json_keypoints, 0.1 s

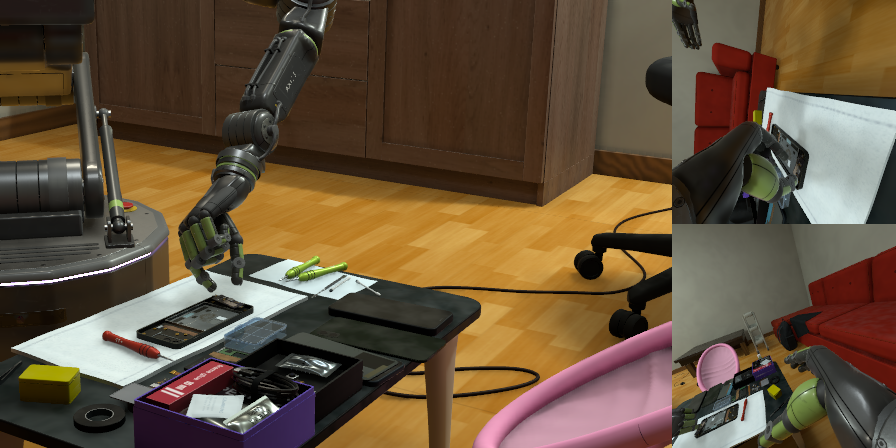R 579 -169 519, 6 86 -50, 97 6 22, 96, tips 15 -12 123, 21 106 124, 4 106 125, -13 107 122, -28 104 102. L 527 276 313, 53 21 -82, -32 95 4, 12, tips 15 -28 124, 15 -66 125, 7 -43 74, -10 -40 66, -21 -39 59. Camera 1878 70 796, -93 25 -28, 25 97 2
{"right": {"points": [572.4, -272.4, 579.1, 523.0, -172.4, 506.2, 635.9, -165.2, 532.0], "thumb": [14.9, -12.0, 123.1], "index": [21.1, 105.6, 124.2], "middle": [3.9, 106.3, 125.3], "ring": [-12.5, 106.7, 121.6], "little": [-28.2, 104.3, 102.2]}, "left": {"points": [463.1, 250.9, 410.9, 522.2, 291.3, 313.2, 532.2, 261.0, 312.0], "thumb": [15.0, -27.8, 124.5], "index": [15.0, -66.0, 125.5], "middle": [6.6, -43.5, 73.7], "ring": [-9.6, -40.3, 65.7], "little": [-21.2, -39.4, 59.3]}}

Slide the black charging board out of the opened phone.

{"right": {"points": [572.3, -272.5, 579.1, 523.0, -172.4, 506.1, 635.9, -165.2, 532.0]}, "left": {"points": [463.0, 251.9, 407.8, 522.1, 292.2, 310.2, 532.2, 262.2, 309.0], "thumb": [15.1, -27.5, 124.3], "index": [14.9, -66.3, 125.4], "middle": [6.5, -43.6, 73.4], "ring": [-9.7, -40.3, 66.1], "little": [-21.0, -39.3, 59.3]}}
